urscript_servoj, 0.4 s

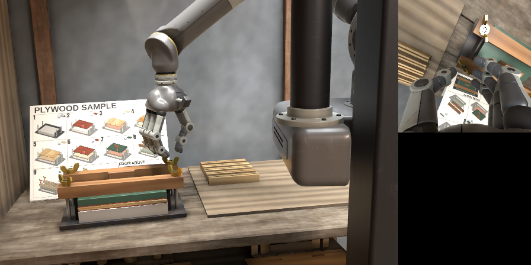R joints -14 55 45 89 -63 65 -71, 501 428 980, 1 0 -100, -61 79 0, 35, tips 0 -30 176, 30 29 178, 0 28 178, -30 28 178. Torso joints 874. Base. Camera -628 272 1265, 98 6 -21, 5 -100 -3
servoj([-0.2439, 0.9669, 0.7924, 1.5516, -1.1026, 1.1277, -1.2409])
rq_move(196)
set_thumb([0.000, -0.030, 0.176])
set_index([0.030, 0.029, 0.178])
set_middle([0.000, 0.028, 0.178])
set_ring([-0.030, 0.028, 0.178])
set_torso([0.874])
set_base([0.000, 0.000, 0.0000])

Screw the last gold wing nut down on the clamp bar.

servoj([-0.2618, 0.9926, 0.7607, 1.5507, -1.1004, 1.0884, -1.1322])
rq_move(211)
set_thumb([0.000, -0.026, 0.176])
set_index([0.030, 0.024, 0.178])
set_middle([0.000, 0.023, 0.178])
set_ring([-0.030, 0.023, 0.178])
set_base([0.000, 0.000, -0.0001])
